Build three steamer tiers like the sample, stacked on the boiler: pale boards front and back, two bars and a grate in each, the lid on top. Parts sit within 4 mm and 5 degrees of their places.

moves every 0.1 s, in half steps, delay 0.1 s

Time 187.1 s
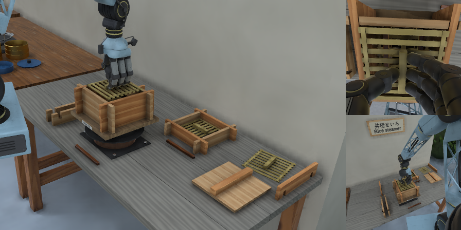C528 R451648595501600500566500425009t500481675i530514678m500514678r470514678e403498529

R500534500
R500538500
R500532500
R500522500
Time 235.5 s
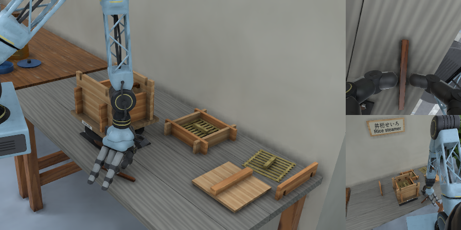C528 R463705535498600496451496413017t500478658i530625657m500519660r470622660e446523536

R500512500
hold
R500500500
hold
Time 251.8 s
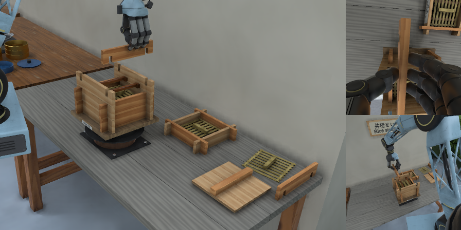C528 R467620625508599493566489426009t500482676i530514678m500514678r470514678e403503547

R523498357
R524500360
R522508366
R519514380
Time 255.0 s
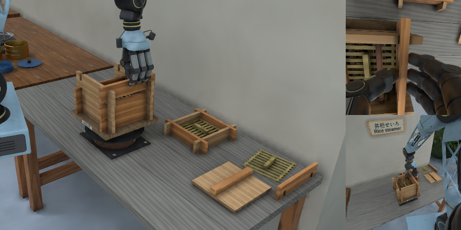C528 R471639584508599492566489426009t500482676i530514678m500514678r470514678e399497530

R498516499500500500500
R498514499
R498508499
hold
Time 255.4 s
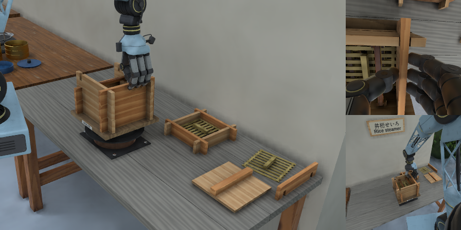C528 R470642584507599492566489425009t500482676i530514678m500514678r470514678e401497531

hold
R500502500t500506498i500496499m500497499r500496499
Rt500499500i500499500m500499500r500499500
Ri500501500m500501500r500501500
hold
Rt500499500i500501500m500501500r500501500
Ri500501500m500502500r500501500
Rt500495500i500506500m500506500r500506500
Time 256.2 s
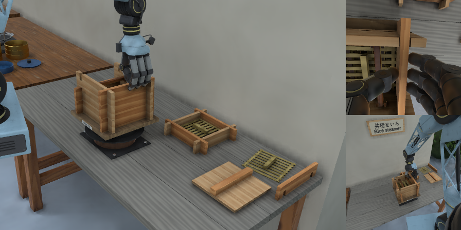C528 R470643584507599492566489425013t500480676i530516678m500516678r470516678e401498532

Rt500492500i500509500m500507500r500508500
Rt500494500i500507500
Rt500498500
Rr500501500
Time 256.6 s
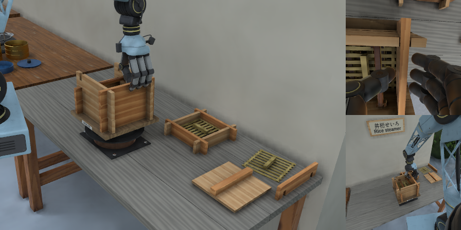C528 R470643584507599492566489425025t500474676i530523678m500522678r470523678e401498532

Rm500501500
R500494500
R501484498
R501462498
R500438500
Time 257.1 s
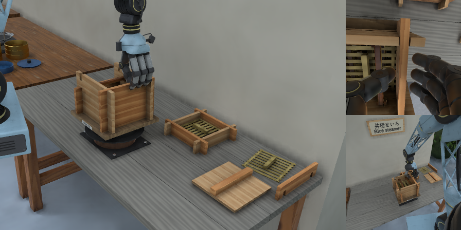C528 R470641584507599492566489425026t500474676i530523678m500523678r470524678e400497531

R500432500
R498450499
R501474498
hold
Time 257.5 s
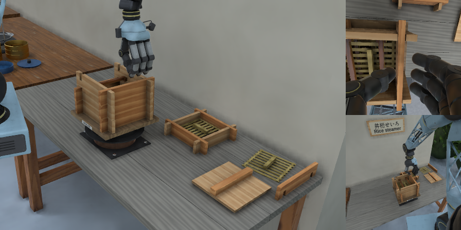C528 R470629584507599492566489425026t500474676i530524678m500524678r470524678e395495526

hold
hold
hold
B500500498
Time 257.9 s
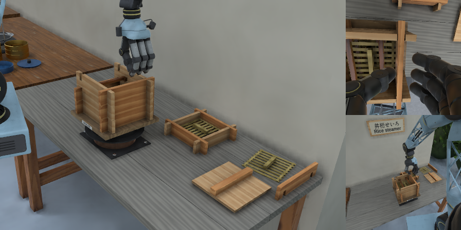C528 R470628584507599492566489425026t500474676i530524678m500524678r470524678e395495526

B498500492
B495500483
B492500473
B489500463
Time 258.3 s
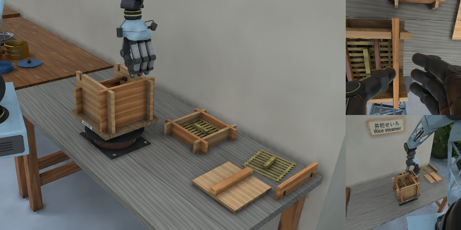C528 R472628580507599491564489424026t500474676i530523678m500524678r470524678e395495525

R501500498 B486501455
B484501447
R501498496 B482501440
R501500498 B480501434
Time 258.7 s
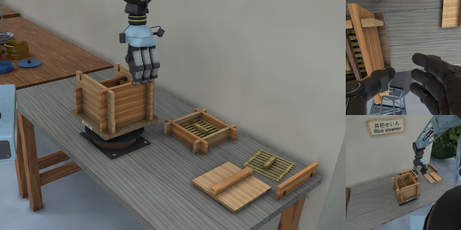C528 R476628564506599491555489417026t500474676i530523678m500524678r470524678e393495517

B478502428
B477502423
R501500498500502500500 B476502420
B476502418
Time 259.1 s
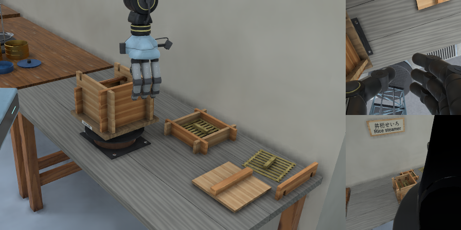C528 R479628535504599490537489408026t500474676i530524678m500524678r470524678e389495506

B475502416
B475502416
B475502418
B476502420
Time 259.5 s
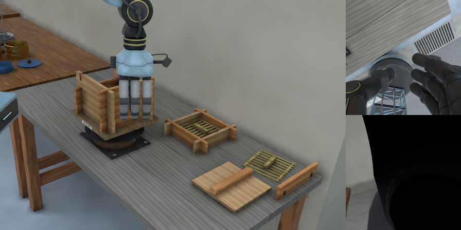C528 R475628498501599489511489401026t500474676i530524678m500524678r470524678e381495494

B477502423
B478502428
B479502434
B481502441
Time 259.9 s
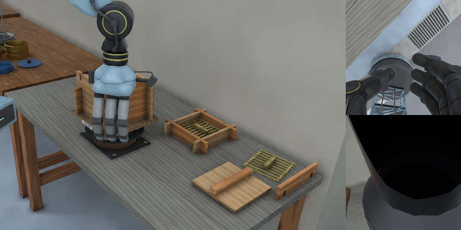C528 R464629468499599489490489401026t500474676i530524678m500524678r470524678e372495485

B484501448
B487501456
R501500503 B489501463
B491501471
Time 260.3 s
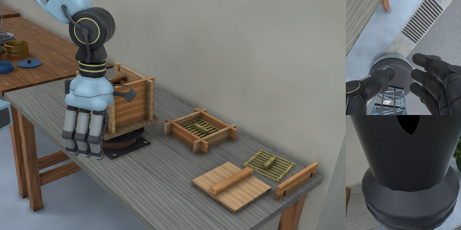C528 R455628452497599489477489403026t500474676i530524678m500524678r470524678e364495480

B494501481
R501500503500498500500 B497501491
B503501502
B514501513
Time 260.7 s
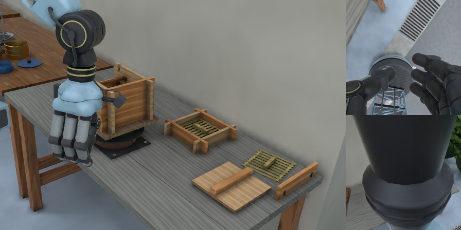C528 R450628446497599490472489405026t500474676i530524678m500524678r470524678e361495479

B527501525
R504502499 B539502535
B550502545
R501500503 B558503553
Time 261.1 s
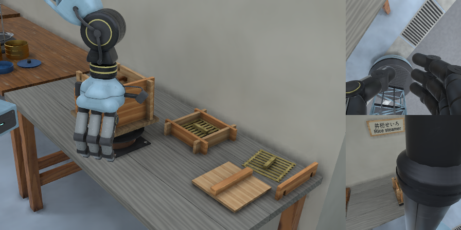C528 R464628452498599489481489402026t500474676i530524678m500524678r470524678e370494477

B564504559
R501500503 B568504564
B569504564
B566504563
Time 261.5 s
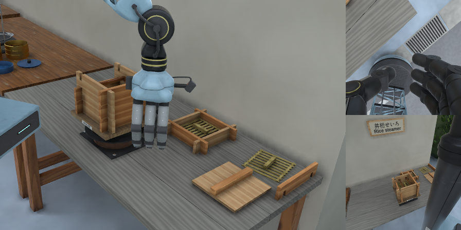C528 R493628468500599489498489401026t500474676i530524678m500524678r470524678e395495476

B561504559
B554503551
B545502542
B533501531
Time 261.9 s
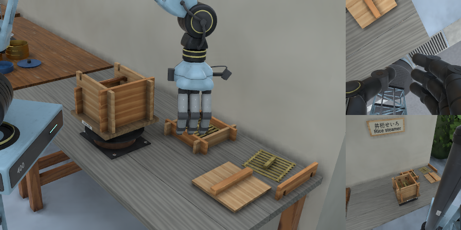C528 R515628485501599489513489401026t500474676i530524678m500524678r470524678e420495479

R496498499 B520501519
R497498497
hold
R499500497
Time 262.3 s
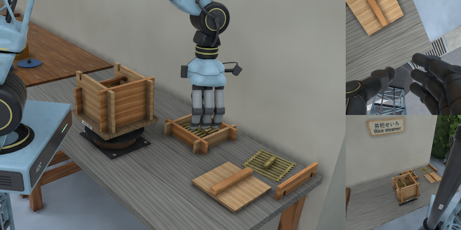C528 R524628492502599489518489402026t500474676i530524678m500524678r470524678e429495481

hold
hold
hold
hold
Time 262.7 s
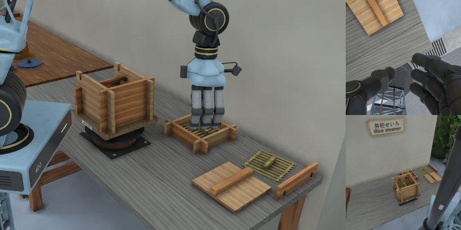C528 R523629492502599489518489402026t500474676i530524678m500524678r470524678e429495481

hold
hold
R511500504500498500500
R530500513500496500500
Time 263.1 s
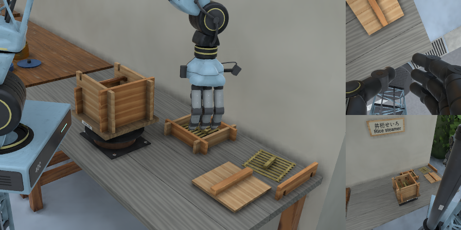C528 R523628493502599489519489402026t500474676i530524678m500524678r470524678e429495481

R565500525500490500500
R599500539500484500500
R623504548500482500500
R630512552500480500500
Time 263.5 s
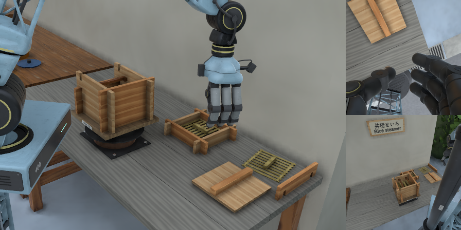C528 R538628499502599489527489404026t500474676i530524678m500524678r470524678e439498484

R624534550501480498500
R619556546501482498500
R612576544501484498500
R608584542501484496500
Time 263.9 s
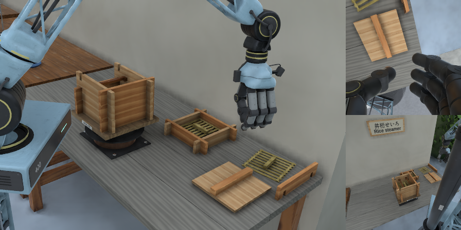C528 R564636508503599489539489409026t500474676i530524678m500524678r470524678e461510489

R602588540501484496500
R600586540501484496500
R599586539501484496500
R597584538501484496500
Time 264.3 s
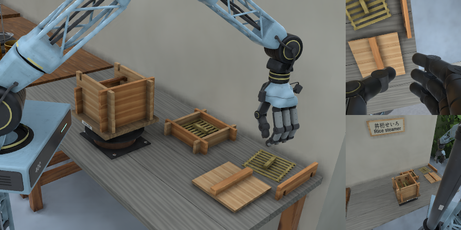C528 R585654517504599490549489413026t500474676i530524678m500524678r470524678e482529495

R591580536501486496500
R587578535501486496500e569608514
R582572531501486496500e563608514
R577566529501488498500e554610515
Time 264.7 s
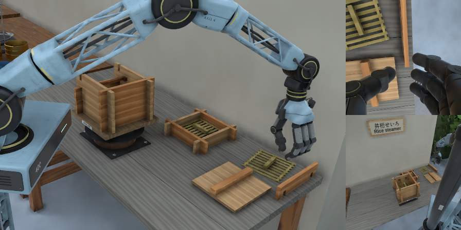C528 R604670524505599491558490419026t500474676i530524678m500524678r470524678e498551499

R571560527499490497500e543608517
R567558528499490496500
R556548522501492496500
R541536517501494498500
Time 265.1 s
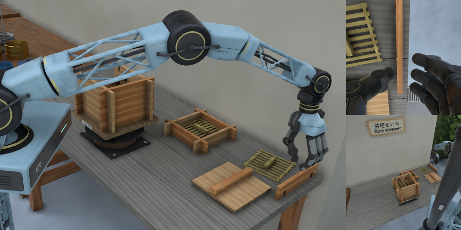C528 R618682529506599491563489423026t500474676i530524678m500524678r470524678e508575502

R523518508501496498500
hold
hold
hold
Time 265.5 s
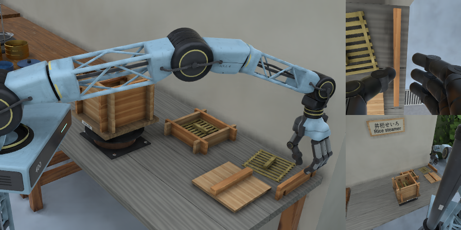C528 R622685531507599491565489425026t500474676i530524678m500524678r470524678e511587504

hold
hold
hold
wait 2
R500498506
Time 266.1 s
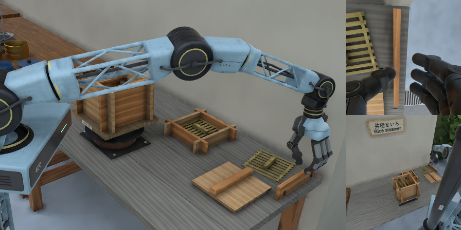C528 R622685531507599491565489425026t500474676i530524678m500524678r470524678e511586504

R500500513500498500500
R500502517
R501504515499498502500
R499502510
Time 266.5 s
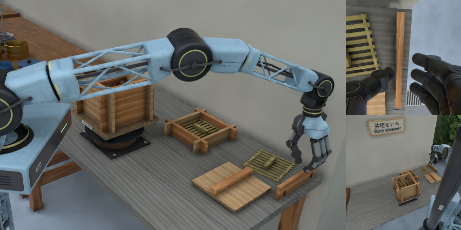C528 R622685534507599491566489426026t500474676i530524678m500524678r470524678e511587505

hold
hold
hold
hold
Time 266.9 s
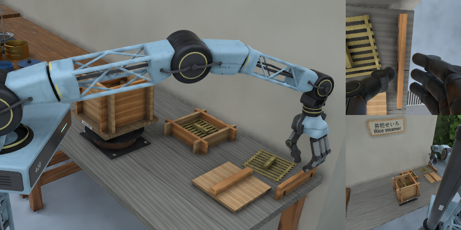C528 R622686534506599491566489426026t500474676i530524678m500524678r470524678e511589506

R500500500
R500508500
R500524500
R501540498
R501548498
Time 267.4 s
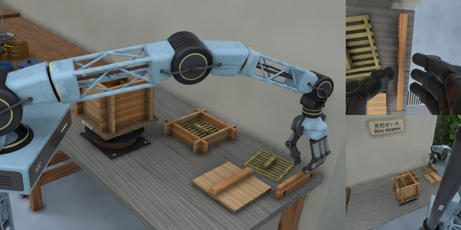C528 R622687534506599491566489426026t500474676i530524678m500524678r470524678e511590506

R498546499
R500536500
R500520500
hold
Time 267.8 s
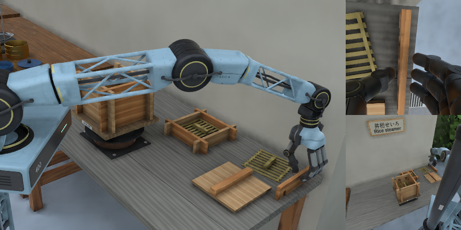C528 R622697534506599491566489426026t500474676i530524678m500524678r470524678e512596507

hold
hold
Rt500504500i500496500m500497500r500496500
Rt500505500i500494500m500495500r500494500
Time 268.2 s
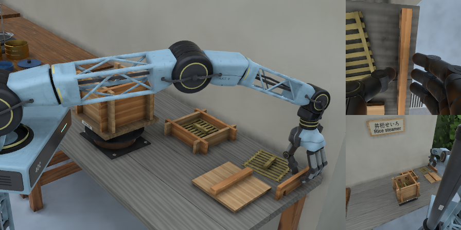C528 R622698534506599491566489426026t500474676i530524678m500524678r470524678e512596507

Rt500505500
Rt500505500i500494500m500495500r500494500
Rt500505500i500494500m500495500r500494500
Rt500505500i500494500m500495500r500494500
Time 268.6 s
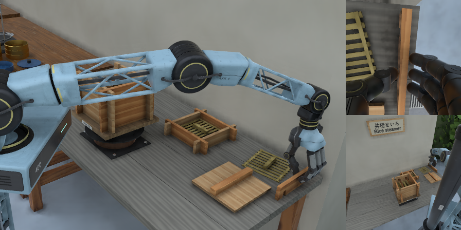C528 R622698534506599491566489426016t500479676i530518679m500519678r470518678e512596507

Rt500501500i500494500m500495500r500498500
Ri500499499m500495500r500500499
Rt500505498i500497498m500499499r500497498
Rt500511496i500495497m500498498r500494498
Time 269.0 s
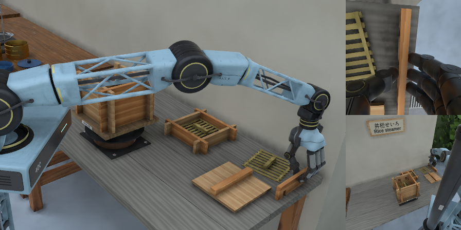C528 R622698534506599491566489426011t500480677i530514679m500515678r470515679e512596507

Rt500516494i500492497m500495498r500492498
Rm500494498
R493492502i500492497r500492497
R483478507t500514494i500491497r500491497
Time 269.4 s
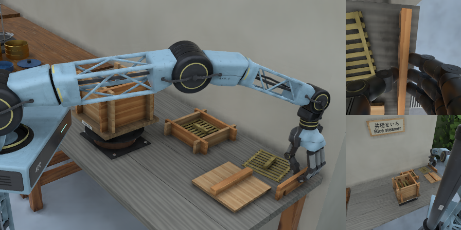C528 R622698534506599491566489426009t500482676i530514678m500515678r470514678e512596507

R465458515
R446440526e473392497
R432432531e465380496
R425428531
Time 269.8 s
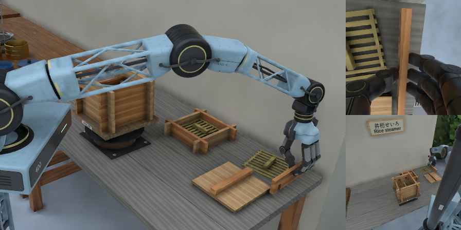C528 R616691537507599491566489426009t500482676i530514678m500515678r470514678e509582507

R418424535
R409418540
R402412542
R397408546
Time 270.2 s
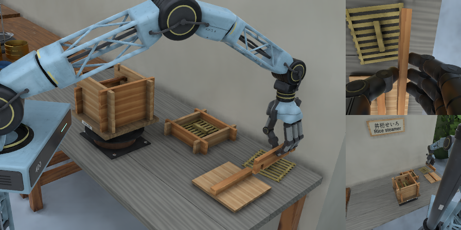C528 R602678543507599491566489426009t500482676i530514678m500514678r470514678e499557508

R392404547
R383396550
R378392552
R372386557e403408498
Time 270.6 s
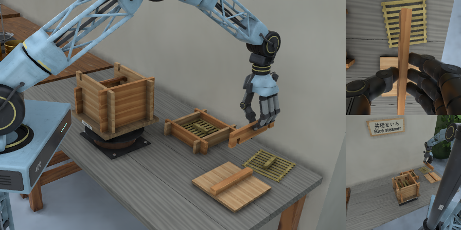C528 R577657554508599492566489426009t500482676i530514678m500514678r470514678e482534510

R369384558
R367384557
R367388559
R367410559
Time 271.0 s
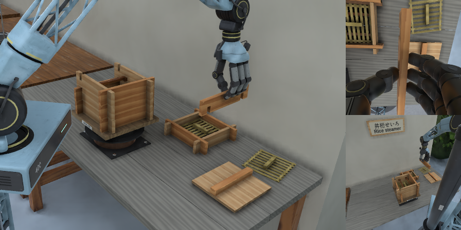C528 R554637564508599492566489426009t500482676i530514678m500514678r470514678e461516509

R367438557
R367468557499498504500
R369488558
R367498557
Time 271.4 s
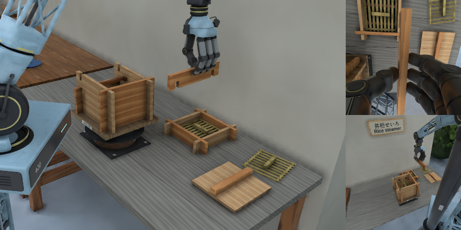C528 R523620577508599492566489426009t500482676i530514678m500514678r470514678e443505509

R367500557
R366498556
R367498557
R368500555
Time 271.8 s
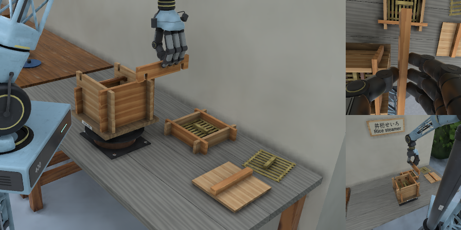C528 R496620589507599491567489426009t500482676i530514678m500514678r470514678e431501510

R367500557
R368498555
R368500555e474496514
R371504552i500492497m500494497r500491496
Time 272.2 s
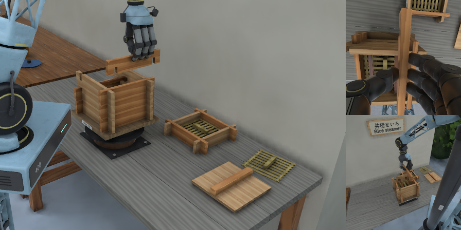C528 R469620600507599491567488426009t500482676i530514678m500514678r470514678e422499512

R382512547
R411522536
R448526522
R482520509
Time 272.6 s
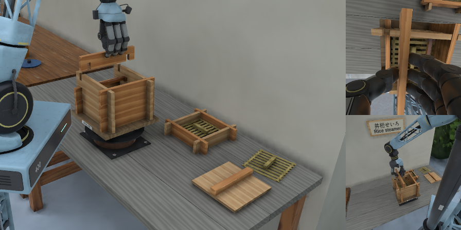C528 R445623610508599491567488427009t500482676i530514678m500514678r470514678e418499517

hold
hold
R501498498
hold
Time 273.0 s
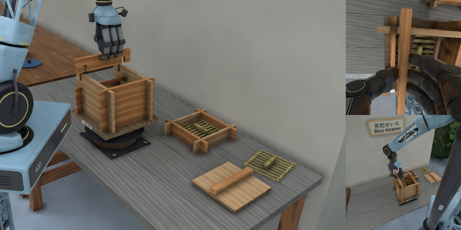C528 R443625611507599491567489426009t500482676i530514678m500514678r470514678e418500519

R494502506
R489506513502500501500
R485508518
R488506515
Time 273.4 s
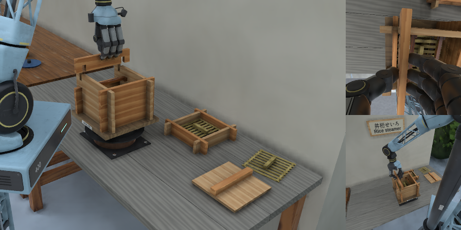C528 R442626612507599492567489426009t500482676i530514678m500514678r470514678e418500519

R492506510
R499508504
R500510500
R501514498
